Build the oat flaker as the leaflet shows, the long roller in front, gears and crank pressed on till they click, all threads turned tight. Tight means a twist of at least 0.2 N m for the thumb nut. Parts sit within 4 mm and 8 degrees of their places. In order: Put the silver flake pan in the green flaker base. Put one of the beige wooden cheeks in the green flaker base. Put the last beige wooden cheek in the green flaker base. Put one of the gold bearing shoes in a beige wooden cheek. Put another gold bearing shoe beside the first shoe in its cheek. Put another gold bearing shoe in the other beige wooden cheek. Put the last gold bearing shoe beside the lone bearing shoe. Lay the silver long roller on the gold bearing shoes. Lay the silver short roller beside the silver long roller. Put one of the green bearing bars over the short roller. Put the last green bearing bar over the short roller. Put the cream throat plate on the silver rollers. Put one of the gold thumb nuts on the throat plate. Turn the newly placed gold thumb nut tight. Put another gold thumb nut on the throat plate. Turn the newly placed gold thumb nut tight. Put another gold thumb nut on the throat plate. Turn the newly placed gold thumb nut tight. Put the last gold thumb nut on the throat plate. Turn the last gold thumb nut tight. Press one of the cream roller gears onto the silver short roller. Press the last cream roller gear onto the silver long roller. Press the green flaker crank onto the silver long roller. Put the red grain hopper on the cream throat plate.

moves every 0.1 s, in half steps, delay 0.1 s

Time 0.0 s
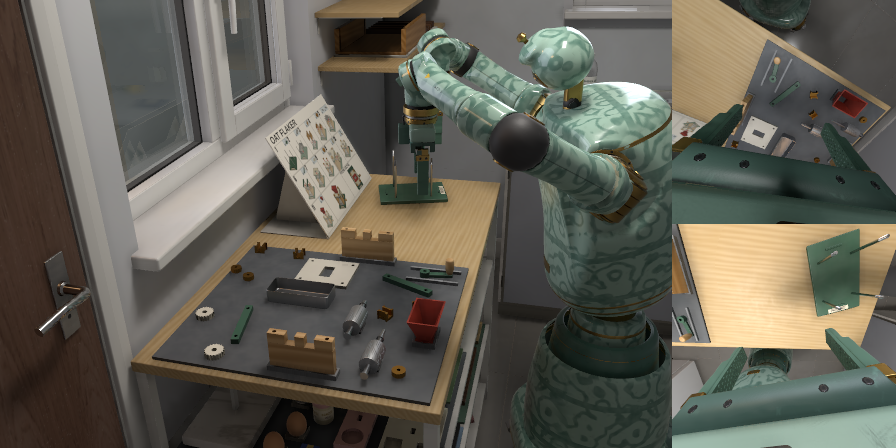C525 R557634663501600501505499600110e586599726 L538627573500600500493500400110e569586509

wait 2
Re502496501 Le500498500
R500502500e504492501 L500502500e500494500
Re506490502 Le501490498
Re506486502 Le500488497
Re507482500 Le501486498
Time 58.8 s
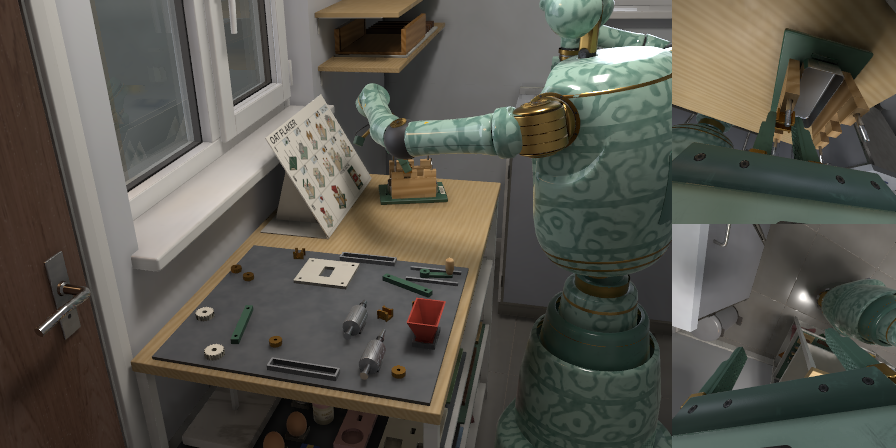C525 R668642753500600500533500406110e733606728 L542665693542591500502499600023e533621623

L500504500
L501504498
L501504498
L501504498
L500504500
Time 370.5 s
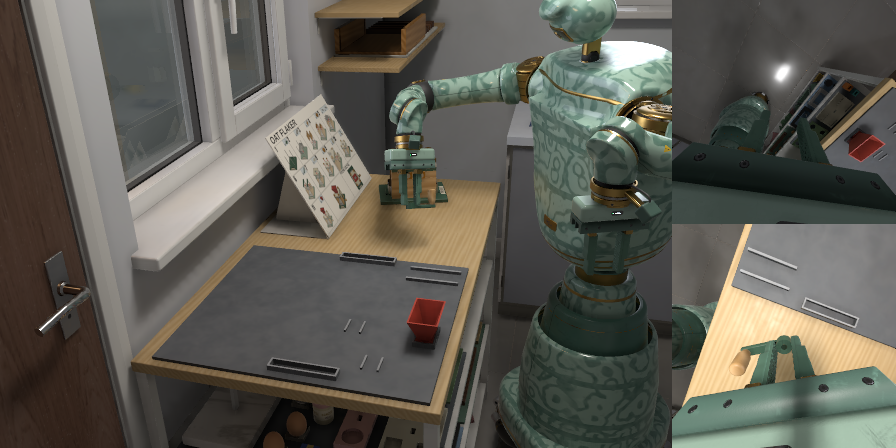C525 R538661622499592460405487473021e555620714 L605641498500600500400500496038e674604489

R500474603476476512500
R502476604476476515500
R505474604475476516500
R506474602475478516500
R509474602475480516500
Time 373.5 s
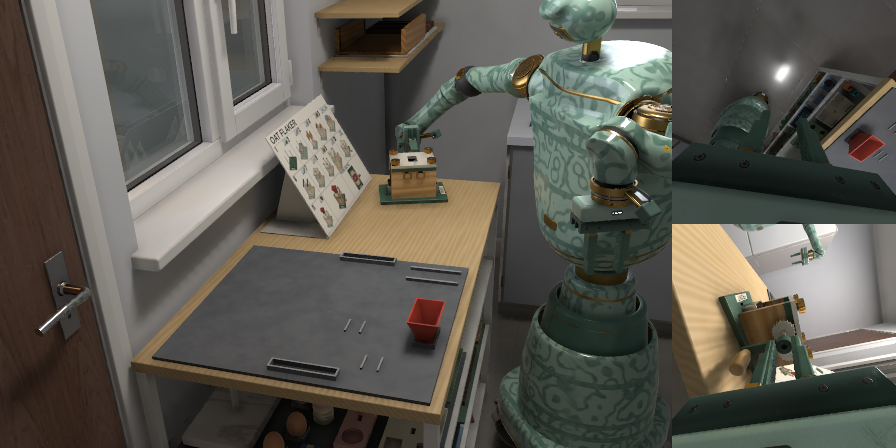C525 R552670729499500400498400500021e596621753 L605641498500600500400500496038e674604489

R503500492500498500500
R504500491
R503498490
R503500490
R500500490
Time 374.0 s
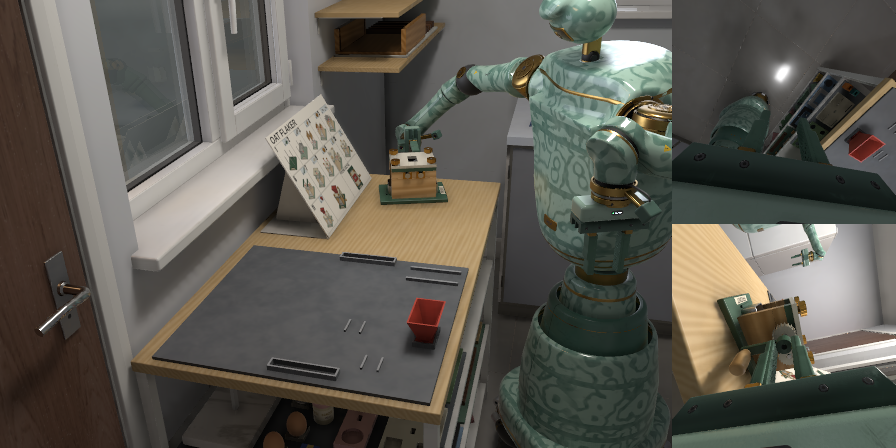C525 R553671726500500400498400500021e597620754 L605641498500600500400500496038e674604489

R500500490
R500500487
R500500487
R501500488
R500498490
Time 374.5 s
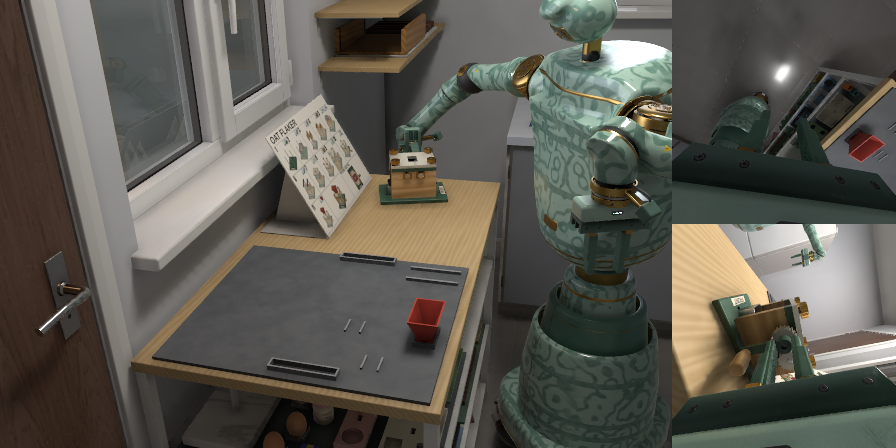C525 R553671723500500400498400500021e598619754 L605641498500600500400500496038e674604489

R500498490
R500500490
R500498500
hold
hold
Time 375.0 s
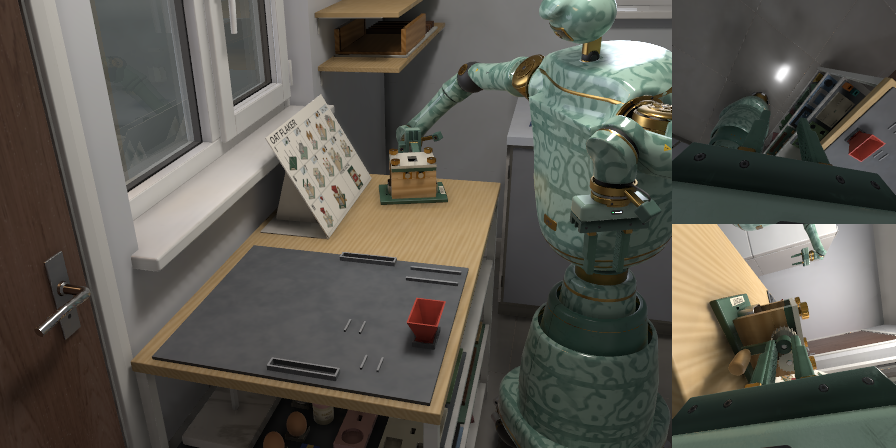C525 R553670723500500400498400500021e598618754 L605641499500600500400500496038e674604489

R501500498
hold
hold
R502500484
R502500471
R500500470499498502500
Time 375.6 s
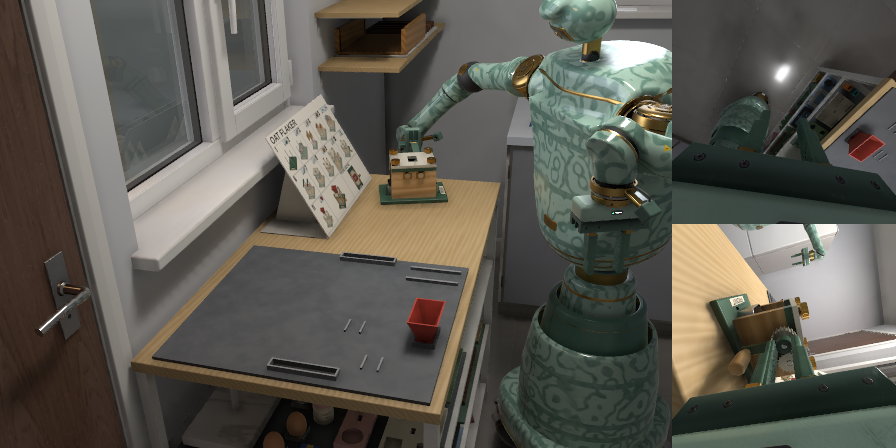C525 R553670722500500400498400500021e598618755 L605641499500600500400500496038e674604489

hold
hold
R500500490
R500500500
R500500507
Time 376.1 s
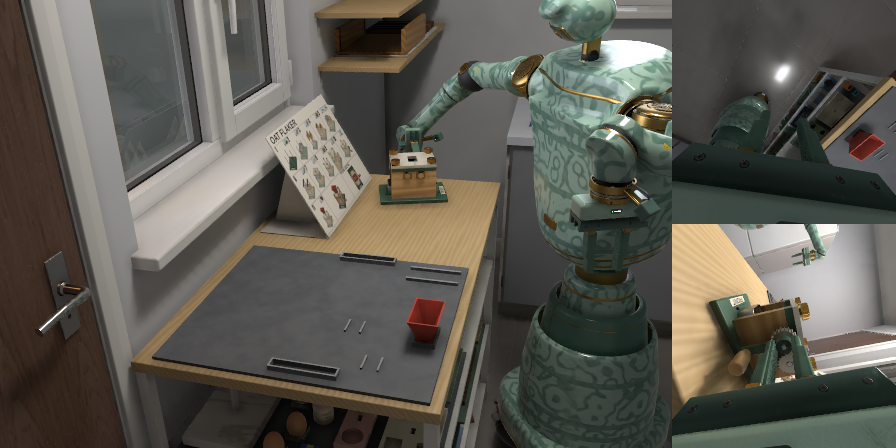C525 R553671722500500400499400500021e598618755 L605641499500600499400500496038e674604489

R499500512
R500500510
hold
hold
R500500500
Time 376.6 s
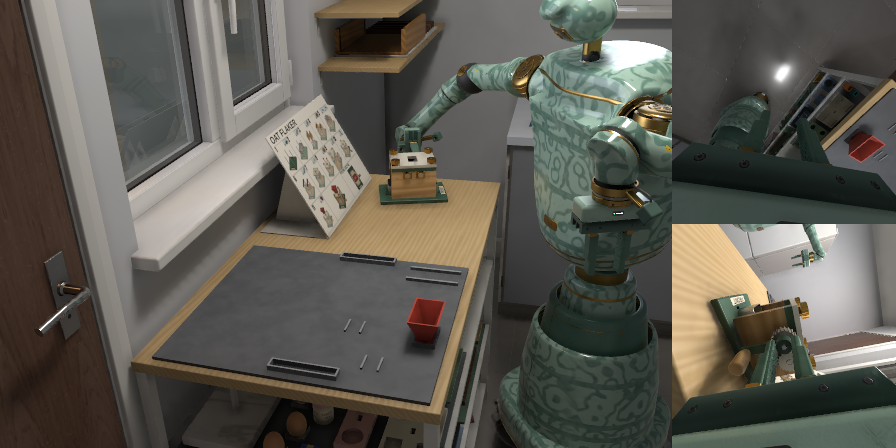C525 R553671723501500400499400500021e597619754 L605641498500600500400500496038e674604489

R501500496
R501500496
R502500497500500500510
hold
hold
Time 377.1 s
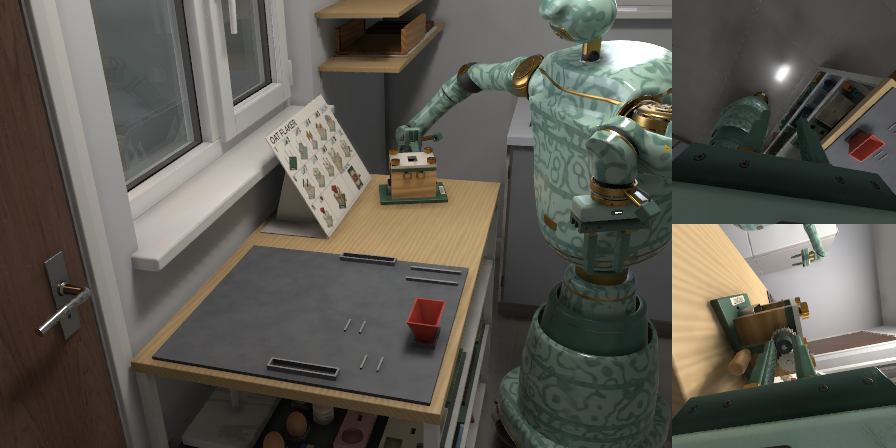C525 R553671723500500400499400500031e598619754 L605641499500600500400500496038e674604489

hold
R500498503
R501498526
R499496547501500498500
R501474546505500494500
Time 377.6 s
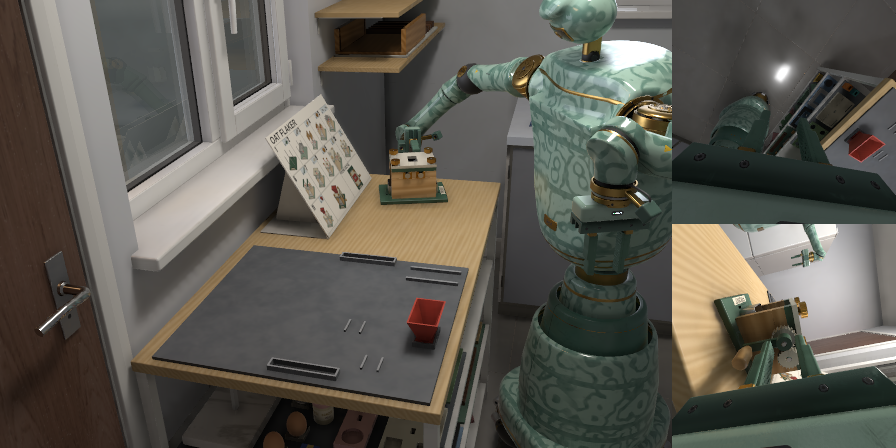C525 R553670728500501400499400499031e597620753 L605641498500600500400500496038e674604489

R502448531510500487500
R501424506519500482500
R499412482522502477540
R494422455524504475540
R489436432524504475538
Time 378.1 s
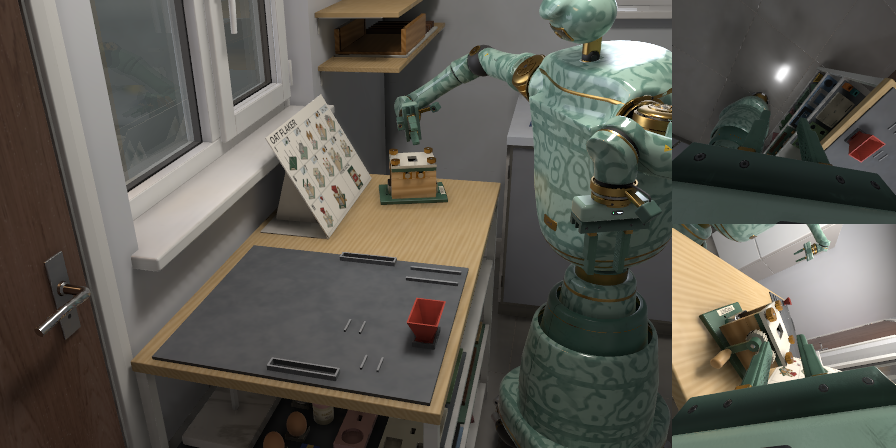C525 R552653728500515401483403485051e606607758 L605641498500600500400500496038e674604489

R485458414524506475500
R482476404526508475500
R480490397526508475500e512494501
R479500394525510476500
R479508394525512476500
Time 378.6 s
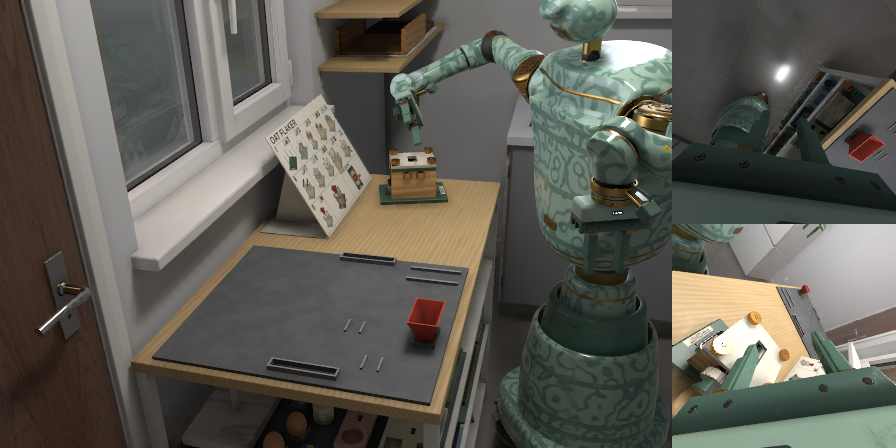C525 R548646703501539408460416464074e615598759 L605641498500600500400500496038e674604489

R483514397525514476500
R482518394527516478500
R484520395527516478500
R485520394526516479500
R487518395524518481500
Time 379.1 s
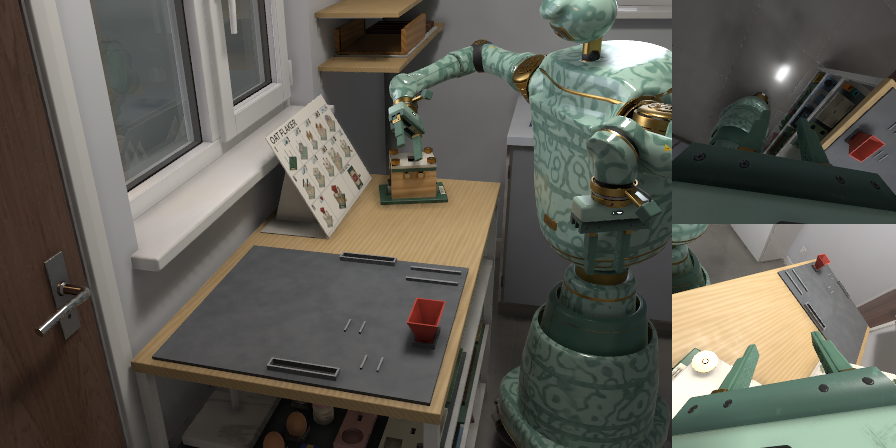C525 R543650674501560420438438452074e604604758 L605641498500600500400500496038e674604489

R489516394524520481500
R492516394526520482500
R493518392526522482500
R497516395525522484500e399528419
R499516394525522486500
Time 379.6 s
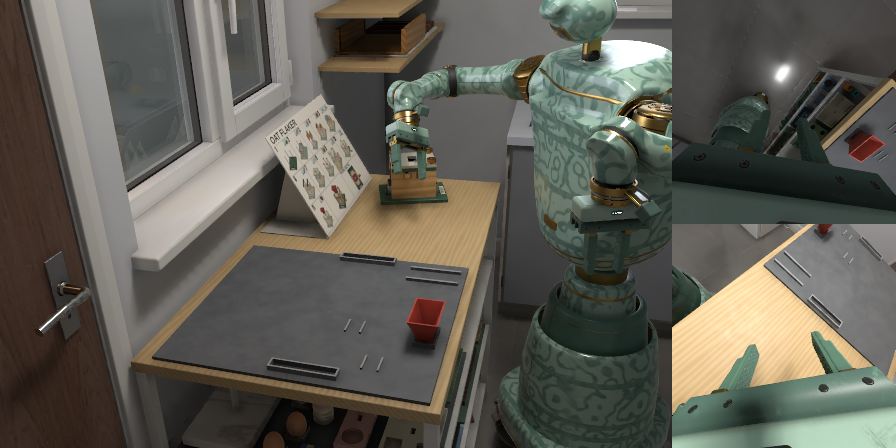C525 R541656642501579439419465453074e574619740 L605641498500600500400500496038e674604489

R501516396525522486500
R505514396525524486500
R507514398525524486500
R508514396526524489500
R511514396524524491500
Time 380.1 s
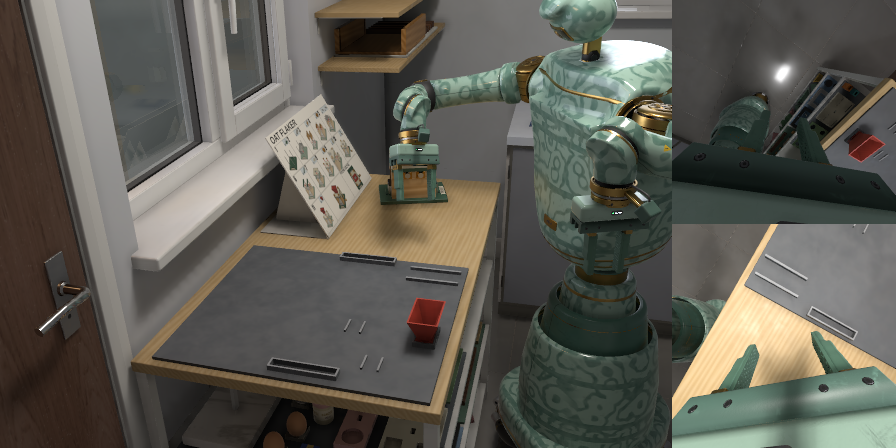C525 R542660614500592460407486466074e552620707 L605641499500600500400500496038e674604489

R511514398524526491500
R514514398526526492500
R514514398525526494500
R514514398525526494500
R516514399524524495500
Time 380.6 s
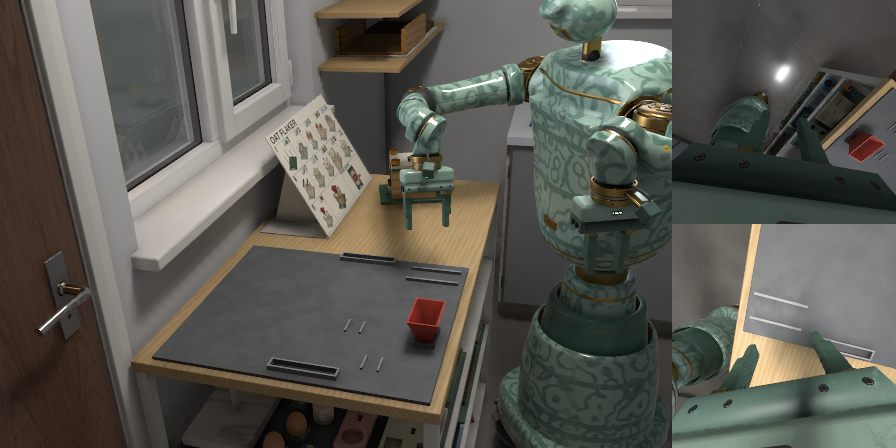C525 R545664588500598482401497486074e548616675 L605641498500600500400500496038e674604489

R514512405522524497500
R512510421518520499500
R509506442513514500500
R504504471507508500500
hold
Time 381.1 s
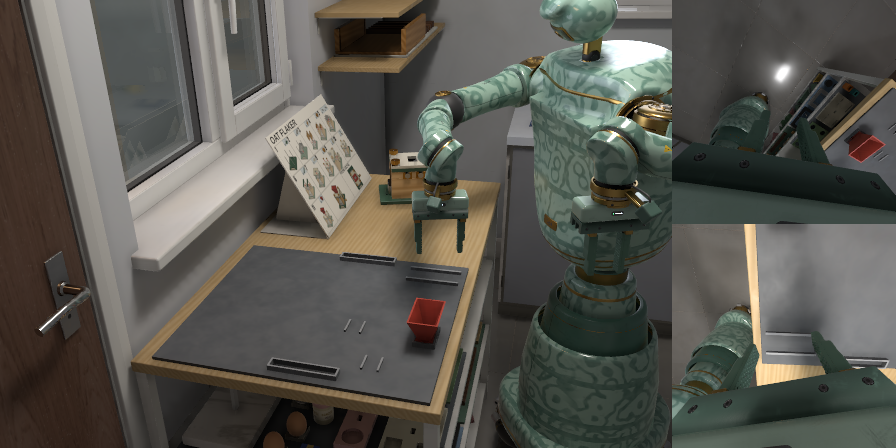C525 R548667567500600500400500504074e559610640 L605641498500600500400500496038e674604489

R500500500
hold
hold
B500504498
B501511495
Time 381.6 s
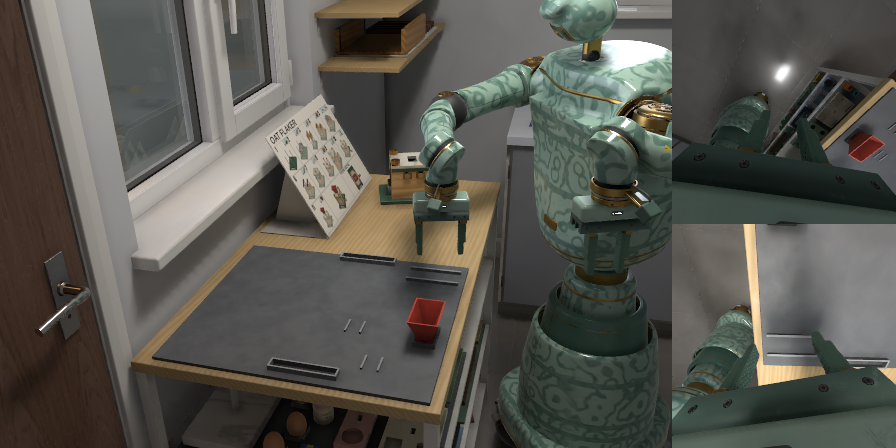C525 R547667567500600500400500505074e561610638 L605641498500600500400500496038e674604488

B502518491
B503525487
B504531484
B504537481
B505542478
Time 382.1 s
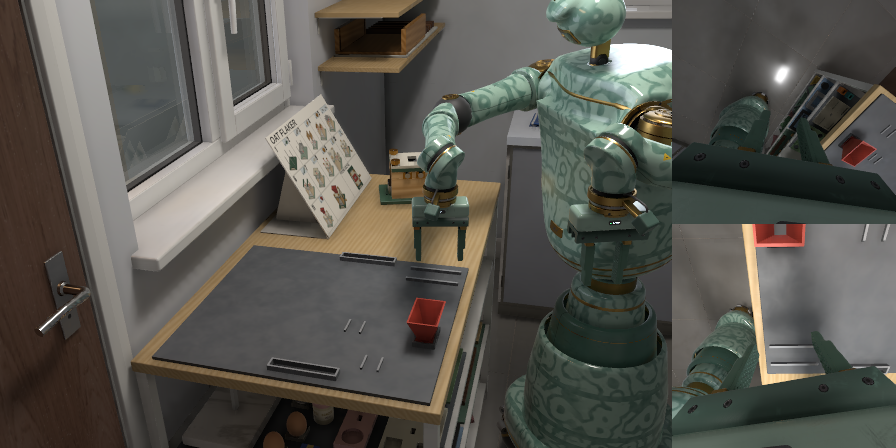C525 R546667559500600500400500509074e562610631 L600641488500600500400500501038e669604477

B506546477
B506549476
B506551474
B506551474
B506551474
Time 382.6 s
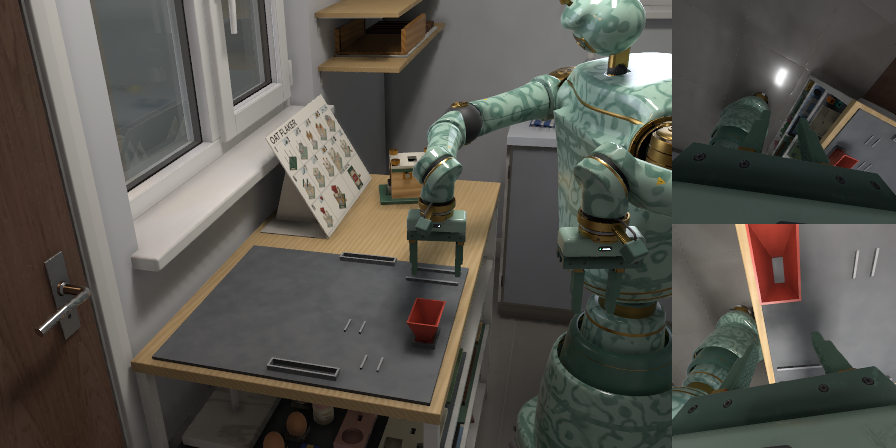C525 R542667543500600500402500519074e564610614 L589641467500600500401500510038e657604451

B506550475
B506546477
B505542478
B504538480
B504533484
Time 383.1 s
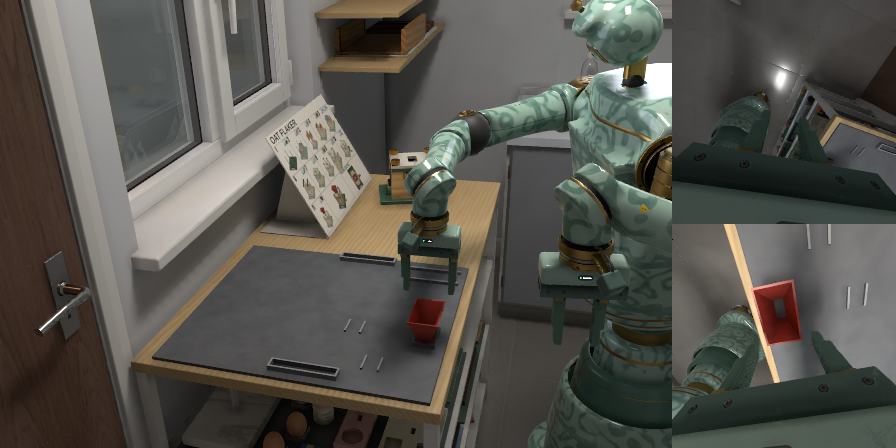C525 R536667527500600501404500528074e566610594 L576641447500600500402500520038e640604422

B503527487
B502519490
B501512494
hold
hold
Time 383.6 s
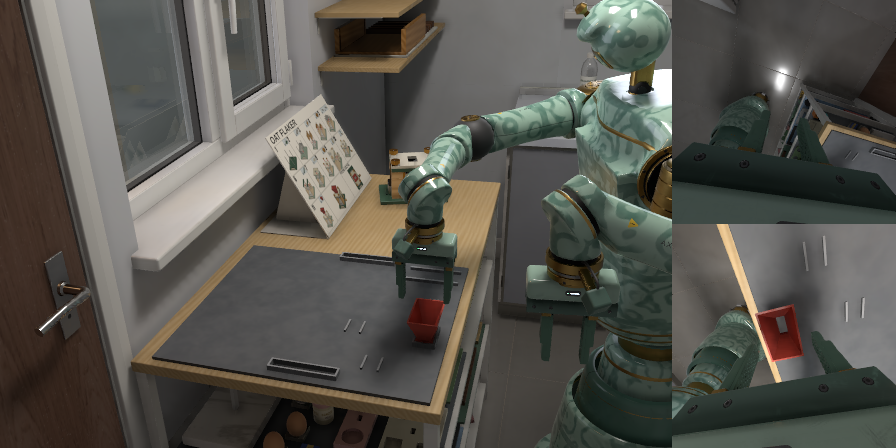C525 R534667522500600501405500531074e565610587 L571641441500600500403500523038e635604413

hold
hold
hold
hold
R502502501
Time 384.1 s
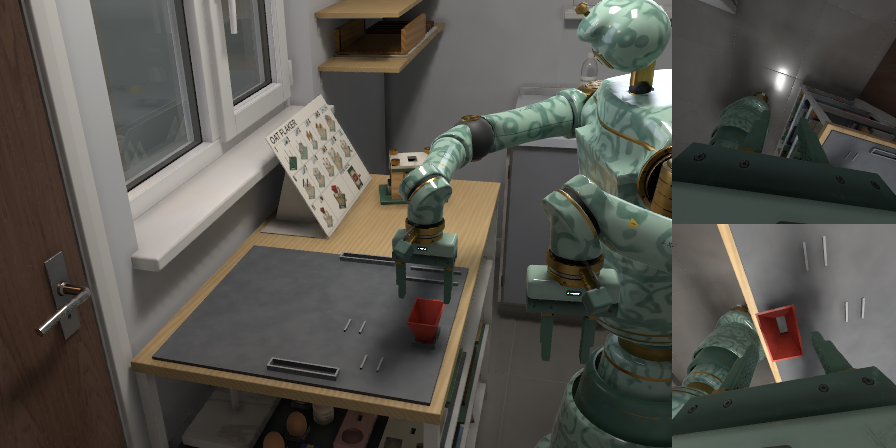C525 R534667522500600500405500531074e565610587 L571641441500600500403500523038e635604413

R504514501
R506528499
R506538499
R503538500500498500500
R502532501
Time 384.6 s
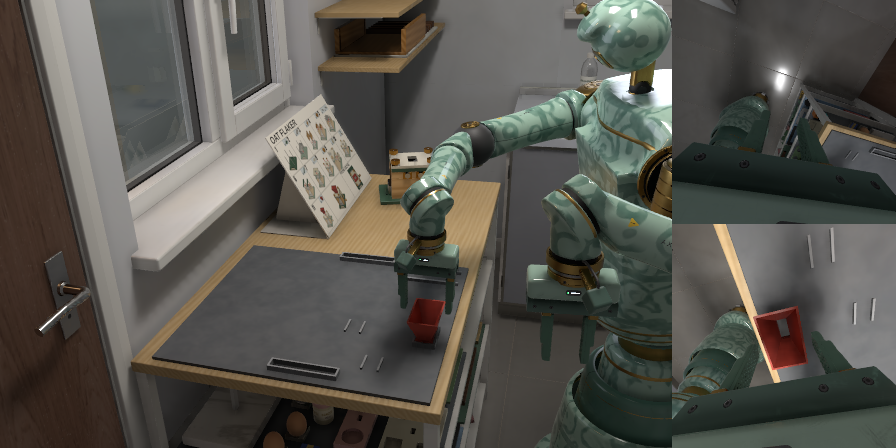C525 R535675522500600501405500530074e566615587 L571641441500600500403500523038e635604414

R500522500
R502512501
hold
hold
R500498500500500500460
